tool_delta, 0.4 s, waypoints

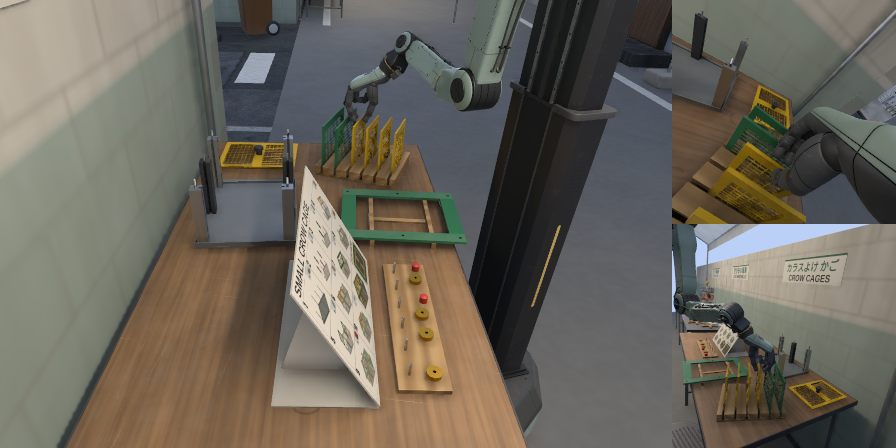R 92 557 1485, -4 100 2, -95 -5 32, 17, tips 19 38 149, 31 74 150, 8 74 150, -13 48 80. Base. Camera 737, 1 55 84, 100 -3 0

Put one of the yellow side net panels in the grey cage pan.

R500499512500500500484t500508500i500492500m500490500r500500500 B500500500
